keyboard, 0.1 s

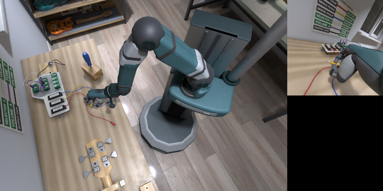R -261 855 342, -40 87 -30, -89 -29 35, 0, tips 17 36 106, 19 55 108, 6 46 62. Base. Camera 1712, 3 90 43, 100 -3 0

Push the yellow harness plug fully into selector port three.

> a11 r4 w7 i4 q2 j1
